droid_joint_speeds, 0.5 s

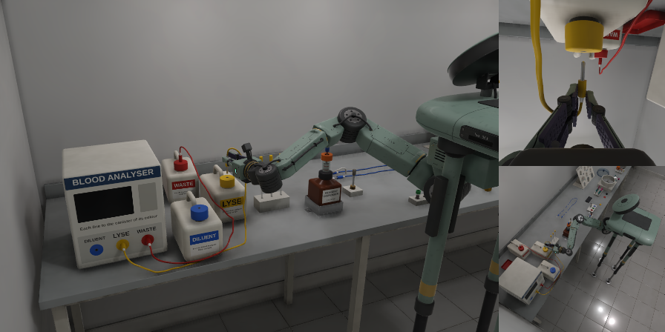R joints -27 116 -111 93 33 -98 -71, 659 556 1034, 98 18 -7, -18 98 -2, 12. Torso joints 596. Base. Camera -679 1014 1565, 86 -34 -37, -37 -93 0

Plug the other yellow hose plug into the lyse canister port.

[-0.02, -0.13, 0.05, -0.05, -0.10, -0.09, -0.06, 1.00, 0.000, 0.000, 0.000, 0.000]
